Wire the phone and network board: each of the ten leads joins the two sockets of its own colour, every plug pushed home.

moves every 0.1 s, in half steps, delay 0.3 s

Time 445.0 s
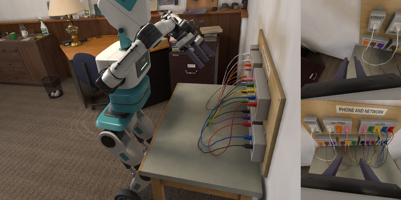C532 R558624521558574467450501413070e492567474 L584636584567574508512500401025e521588652

hold
hold
hold
hold
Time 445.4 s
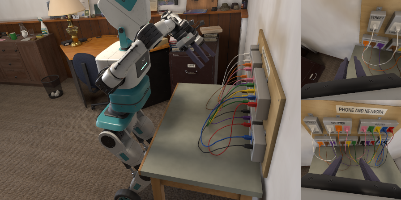C532 R558624521558574467450500413070e492567474 L584636584567574508512500401025e521588652

hold
hold
hold
hold
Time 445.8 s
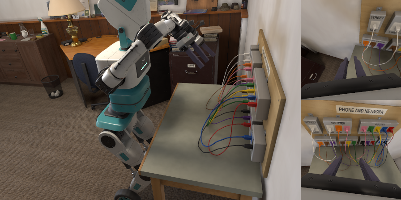C532 R558624521558574467450500413070e492567474 L584636584567574508512500401025e521588652

done
